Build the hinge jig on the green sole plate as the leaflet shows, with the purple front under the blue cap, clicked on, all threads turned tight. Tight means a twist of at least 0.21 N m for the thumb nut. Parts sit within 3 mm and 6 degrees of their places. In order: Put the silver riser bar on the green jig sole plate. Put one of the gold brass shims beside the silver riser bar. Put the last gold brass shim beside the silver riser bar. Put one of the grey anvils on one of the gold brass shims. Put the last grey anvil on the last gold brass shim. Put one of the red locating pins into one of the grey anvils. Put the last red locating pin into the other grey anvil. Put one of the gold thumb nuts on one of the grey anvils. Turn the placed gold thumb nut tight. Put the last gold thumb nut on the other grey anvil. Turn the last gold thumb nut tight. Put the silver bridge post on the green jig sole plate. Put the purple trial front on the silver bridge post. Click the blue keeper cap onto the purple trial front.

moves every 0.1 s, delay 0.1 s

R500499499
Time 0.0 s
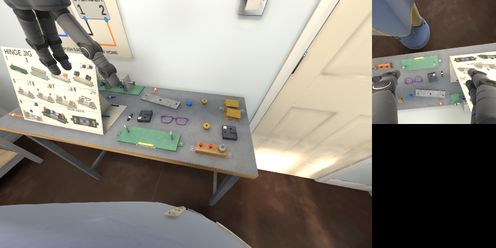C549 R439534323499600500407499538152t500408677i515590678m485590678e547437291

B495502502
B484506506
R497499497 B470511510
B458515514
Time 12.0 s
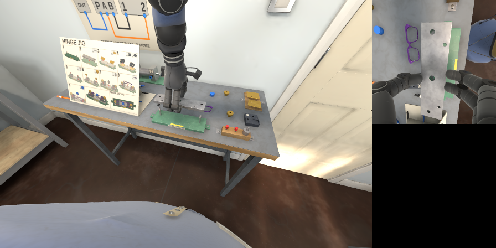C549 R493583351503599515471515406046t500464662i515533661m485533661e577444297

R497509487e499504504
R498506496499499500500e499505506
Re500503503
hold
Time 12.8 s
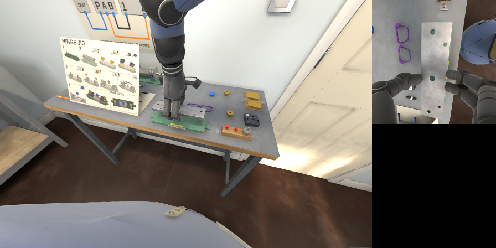C549 R492586346503599516473516405046t500465661i515533661m485533661e577444297

R498499500502500500500
R498499500503500499500
R498499500
hold
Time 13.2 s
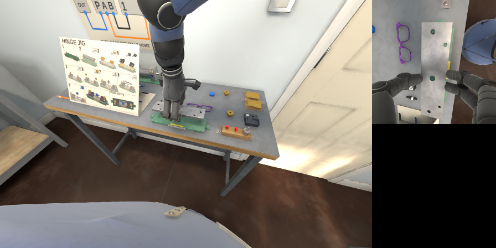C549 R492587346504598518473519406046t500465661i515533661m485534661e576444297

R499497500501500500500
hold
hold
R499496499499499500500
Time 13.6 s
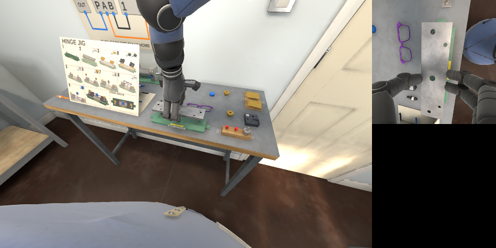C549 R492588347504598519473520406046t500465661i515533661m485534661e576444297

R499497499499499501500e503502500
R499498499e503502501
R500499499e501502502
R499500499e500503503
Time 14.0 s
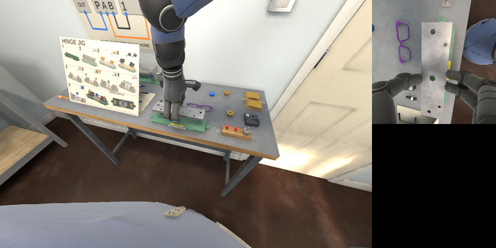C549 R492589346503598518473518405046t500465661i515533661m485534661e576444297

R499501499e499503503
R499500499e499502502
Re500501501
hold
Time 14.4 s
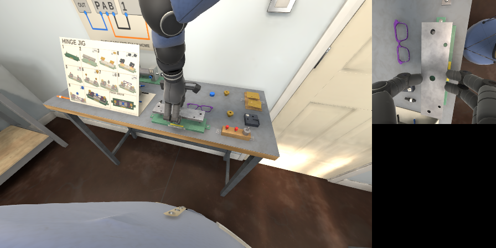C549 R492590346503598518473518405046t500465661i515533661m485534661e576445299

hold
R499501499
R499507499
R499510499e496507508
R499510499e496507508
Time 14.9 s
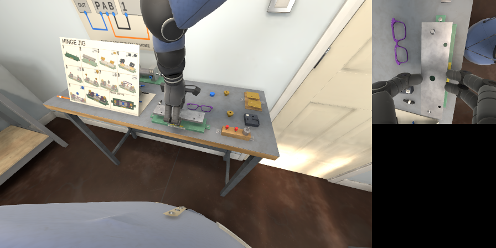C549 R492594347502598518473518405046t500465661i515533661m485534661e576446300

R499509499e497507507
R499509499e497507507
R499507499t500522484i500485495m500487496e497506506
R498505499e498505505
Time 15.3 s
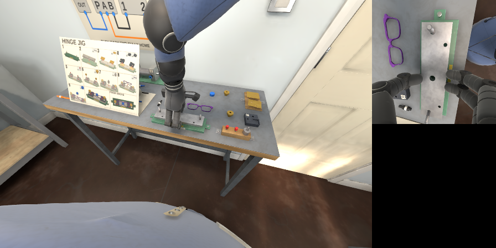C549 R492599347503598518473518405046t500465661i515534661m485534661e574449304

R499501498e500503503
Re501502501
R499498499
hold
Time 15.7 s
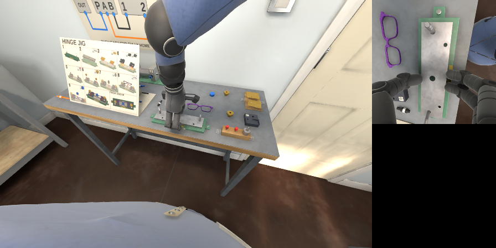C549 R492601347502598518473518405046t500464660i515534661m485534661e574450305

R499501499t500517489i500489497m500490497
R499500499t500506497i500496499m500496499
Rt500500501i500501501m500501502
R499498500t500499503i500503501m500503505
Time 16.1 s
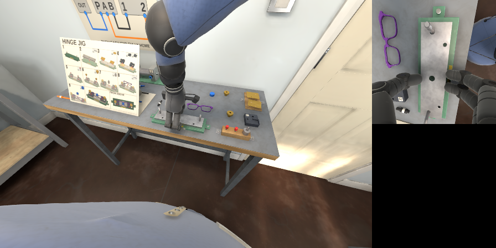C549 R492601347502598518473517405047t500463661i515533660m485533661e574451306

Rt500498506i500504503m500504507
R499498500t500497506i500504504m500505507
Rt500499502m500504506
R499500500t500499501m500506506
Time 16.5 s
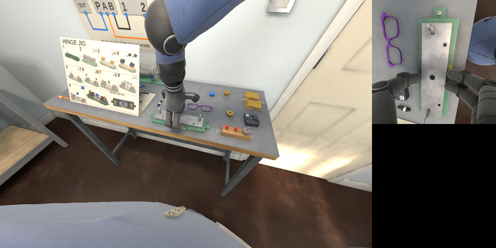C549 R492600347502598518473518405053t500461667i515538664m485534666e574450305

Rt500499500m500506506
R499501499t500500499m500507506
R499501499500500499500t500501499m500508505
R499495500m500509504
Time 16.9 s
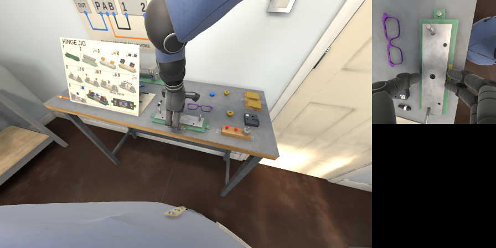C549 R492599347502598518473518405053t500461666i515538665m485535669e575450305

R499488500m500510504e500493491
R499480499e502489486
R499473498t500498501i500502504m500498498e505487484
R499471499m500496496e507488485
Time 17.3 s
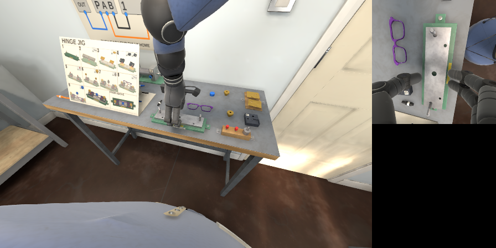C549 R492592347503598518474518405057t500461666i515539665m485544673e575447301

R499474500t500498501i500501503e506490486
R498478500e504492489
R498484500t500499500e503494492
R499491500
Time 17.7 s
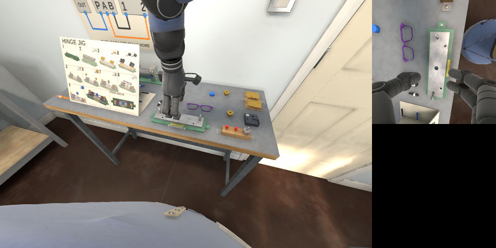C549 R492582347503598518473518405058t500459667i515540669m485540669e577442294

hold
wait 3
Rm500501500
Rt500493505i500507504m500507504
Rt500476511i500523510m500523510
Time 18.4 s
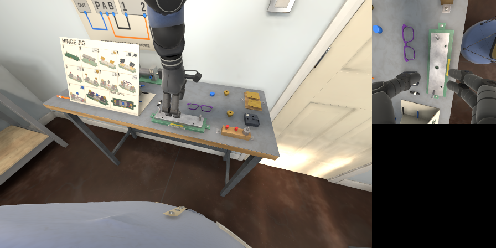C549 R492581347503598518473518405059t500459667i515540669m485540669e578441293

Rt500463511i500534511m500534511
Rt500462506i500541505m500541505
Rt500471499
Ri500517498m500517498
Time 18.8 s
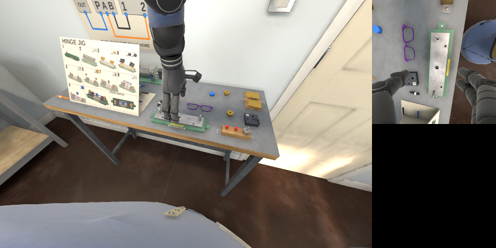C549 R492581347503598518474518405127t500424679i515574680m485573680e578441293

hold
hold
hold
R501494500500499500500t500505500i500495500m500495500
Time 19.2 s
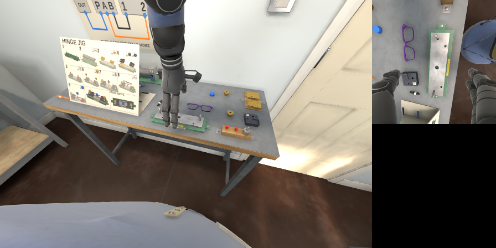C549 R492581347503598518474518405152t500409677i515591678m485590678e578441293

R504490501500498500500t500513500i500487500m500488500
R511491502499495500500m500488500
R518496504499492500500t500510500i500489500m500489500
R525499507499489500500t500507500i500489500m500489500
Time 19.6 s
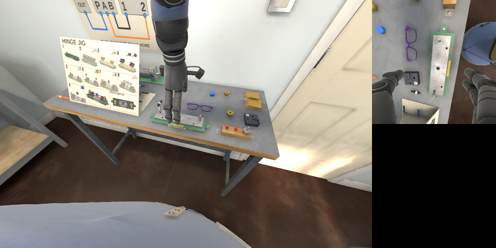C549 R495578347502598518477518404138t500419677i515580678m485580678e581440291

R529499508498487500500t500506500i500488500m500489500e527502493
R531499508498487500500t500505500i500488500m500489500e528502491
R532498509498486500500t500506500i500488500m500489500
R532499509498486499500t500507500i500488500m500489500
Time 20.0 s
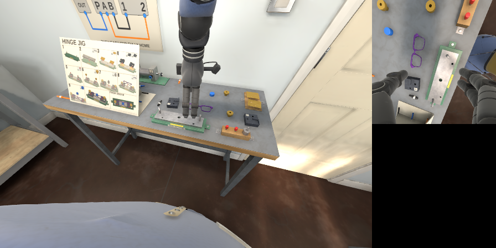C549 R507578351498599515495515401117t500427677i515567678m485567678e593441287

R533499509498486499500t500508500i500488500m500489500
R533499509499485499500t500509500i500488500m500489500e523503490
R533498509499485499500t500509500i500488500m500488500e520502489
R532498509498486499500t500509500i500488500m500488500e518502490
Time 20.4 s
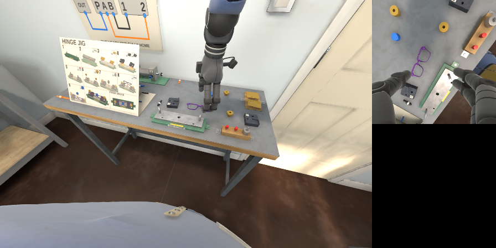C549 R522578355496599512517513402095t500436677i515553678m485555678e604443283

R533498509498486499500t500509500i500488500m500488500
R533499509499486498500t500509500i500495500m500489500
R533499509499486498500t500509500i500495500m500495500
R532499509498486498500t500511500i500497500m500496500
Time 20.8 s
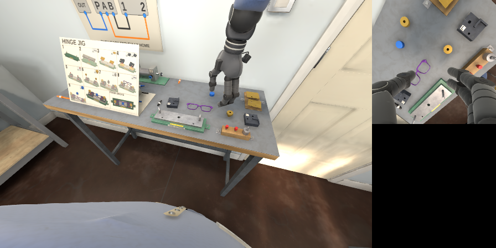C549 R537578359495599509538510408071t500446677i515540678m485541678e612444279

R532498509499486498500t500512500
R532498509499486498500t500503499i500497499m500496499e518509498
R533499509499486498500t500511498i500489498m500489498e520512501
R533500510499486498500t500503500i500498500m500498500e518511501
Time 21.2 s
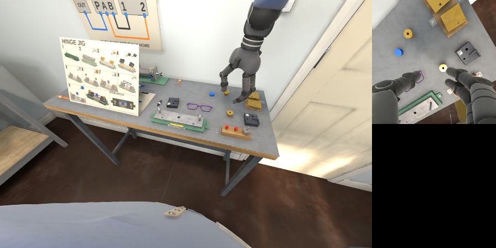C549 R551578363495600506558507419056t500458677i515537678m485537678e618446276

R532498509499485498500t500512498i500493499m500493499e519513502
R532498508499485498500t500499501i500505501m500505501e515511501
R532499508499486498500e514512502
R531498509499486497500e515513503
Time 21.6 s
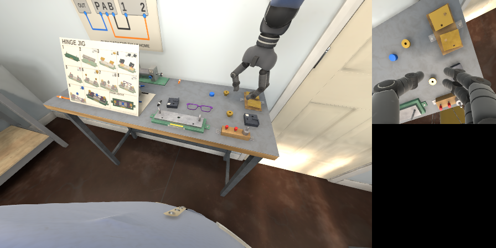C549 R566578366496600503574505433042t500466675i515531677m485531677e626451276

R532499509499486497500e517516504
R531501509499486497500e516517505
R528504508500487498500e516518506
R522510506500490498500e517520508
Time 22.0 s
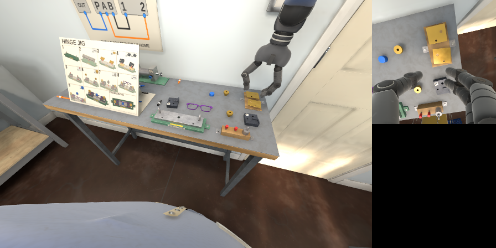C549 R581578370498600501587502450051t500462677i515536678m485536678e633456277

R515515504500493498500e512518510
R508517502
R503516501500499499500
R500513500
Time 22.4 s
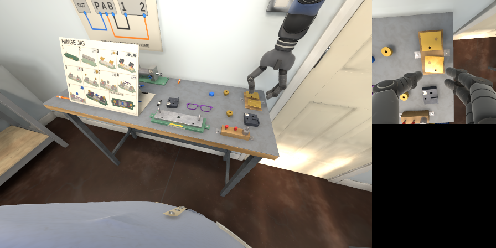C549 R588584372500600500592500460051t500462677i515536678m485536678e638463279

R499510500
R498505499
hold
hold
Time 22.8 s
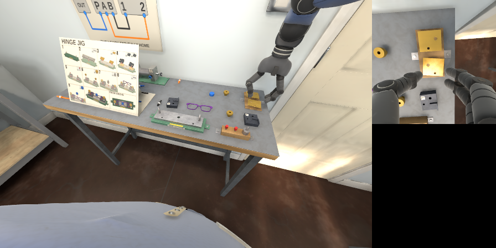C549 R589589373500600500592500461051t500462677i515536678m485536678e639466281

hold
hold
R499498500
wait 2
R498499500
hold
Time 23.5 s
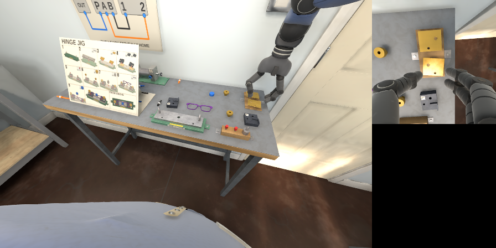C549 R589589373500600500592500461051t500462677i515536678m485536678e639466281

hold
R499505500500499500500
R499511500500498501500
R499513500
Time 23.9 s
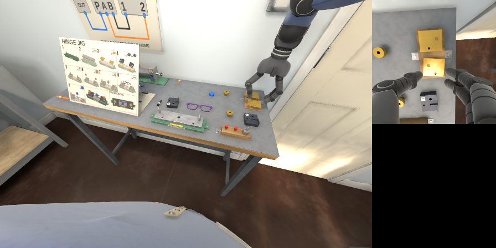C549 R589591373500600500592500462051t500462677i515536678m485536678e640466282

R499512500
R498509499
R498507499
R498506500
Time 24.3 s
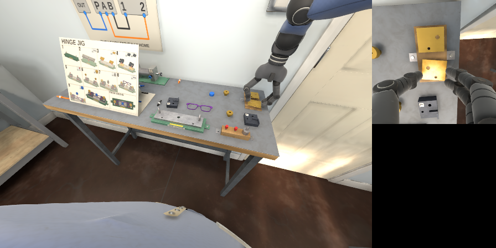C549 R589596373499600500593501462051t500462677i515536678m485536678e641469284

R499505500
R499503500
R499500499
hold
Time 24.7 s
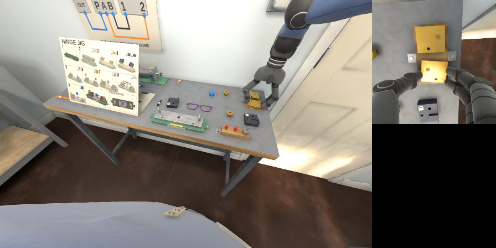C549 R589598373499600500593501462052t500462677i515536678m485536678e641471285

hold
Rm500501500
hold
Ri500495500m500495500
Rm500495500
Rm500501500
Rt500501500i500495500m500502500
Ri500495500
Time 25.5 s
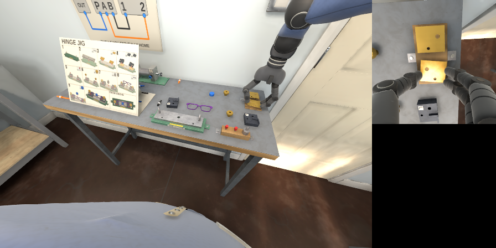C549 R589598373499600500593501462049t500461677i515533678m485534678e642471285

hold
Ri500494500
hold
Ri500495500
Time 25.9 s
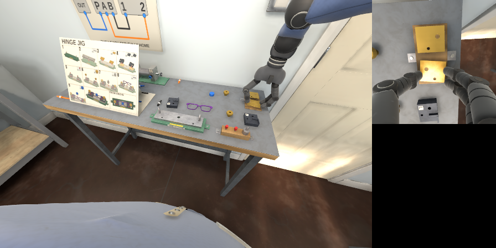C549 R589598373499600500593501462049t500462677i515530678m485536678e642471285

Ri500494500
hold
Rt500503499i500498499m500498499
Rt500507498i500496498m500495499
Rt500510498i500494498m500493499
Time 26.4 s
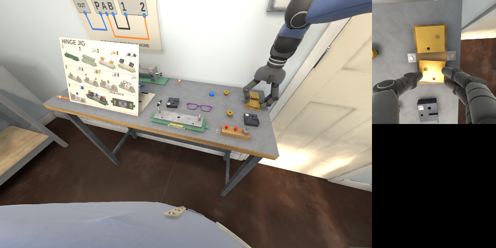C549 R589598373500600500593501462045t500463676i515527678m485535678e641471285

Rt500509498i500493498m500493499
hold
R498498499
R499494499
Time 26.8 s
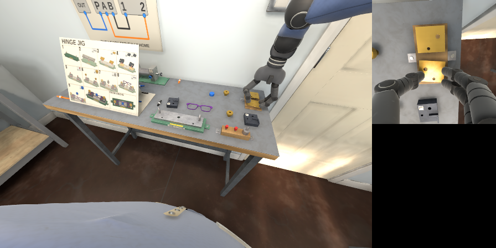C549 R589598373499600500593501462038t500467676i515527678m485528677e641471285

R499488500e497494497
R499484500
R498482499
R499483499
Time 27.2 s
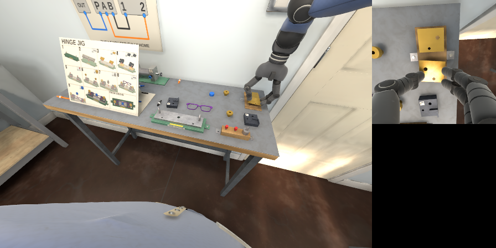C549 R589594373499600500593501462038t500467676i515527678m485529677e640468283

R499487500
hold
hold
hold
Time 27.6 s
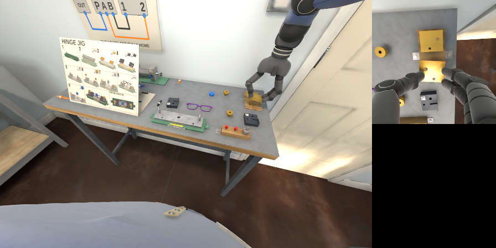C549 R589590373499600500593501462038t500467676i515527678m485529677e640466281

hold
R498489499
R495479498
R484475496
